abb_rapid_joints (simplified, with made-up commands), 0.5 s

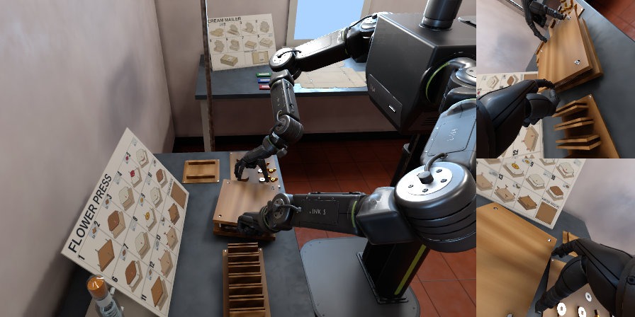R joints 61 30 -102 110 17 -78 118, 464 -42 65, 7 20 -98, 95 -30 0, 81, tips 10 -11 103, 24 79 107, 6 89 105, -8 34 56, -18 33 50. L joints 85 55 -126 105 41 -18 9, 500 215 71, 31 20 -93, -38 92 7, 0, tips 28 -66 79, 27 -102 97, 4 -33 54, -8 -32 50, -18 -31 46. Torso joints 762. Base. Camera 564 719 736, -6 -79 -61, -100 7 0
T_ROB_R: MoveAbsJ [61.5,29.7,-102.0,109.8,16.6,-78.0,118.2], v10, fine, tool0;
T_ROB_R: g_MoveTo 80.6;
T_ROB_R: Set_thumb [10.2,-10.8,102.9];
T_ROB_R: Set_index [24.0,79.2,106.8];
T_ROB_R: Set_middle [5.6,89.4,105.5];
T_ROB_R: Set_ring [-8.3,33.8,55.6];
T_ROB_R: Set_little [-17.7,33.1,49.7];
T_ROB_L: MoveAbsJ [85.4,54.5,-125.8,104.7,41.2,-18.4,9.3], v10, fine, tool0;
T_ROB_L: g_MoveTo 0.0;
T_ROB_L: Set_thumb [27.5,-65.6,79.4];
T_ROB_L: Set_index [27.1,-101.6,96.8];
T_ROB_L: Set_middle [4.5,-33.4,54.0];
T_ROB_L: Set_ring [-8.1,-31.6,49.5];
T_ROB_L: Set_little [-18.3,-31.4,45.7];
Set_torso [762.5];
Set_base [0.0,0.0,0.0];

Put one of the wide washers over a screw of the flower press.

T_ROB_R: MoveAbsJ [66.2,30.9,-102.8,114.1,20.2,-80.0,118.8], v60, fine, tool0;
T_ROB_R: Set_thumb [12.2,-10.8,103.9];
T_ROB_R: Set_index [21.4,88.7,104.7];
T_ROB_R: Set_middle [5.5,89.5,105.5];
T_ROB_R: Set_ring [-8.4,33.9,55.2];
T_ROB_R: Set_little [-18.3,33.1,49.7];
T_ROB_L: MoveAbsJ [92.7,55.7,-129.9,108.1,47.2,-18.8,6.2], v60, fine, tool0;
T_ROB_L: Set_thumb [27.6,-66.2,79.0];
T_ROB_L: Set_index [24.5,-94.9,100.4];
T_ROB_L: Set_middle [4.5,-33.4,53.9];
T_ROB_L: Set_ring [-8.0,-31.2,49.6];
T_ROB_L: Set_little [-18.2,-31.4,46.5];
Set_base [0.0,-0.1,0.0];
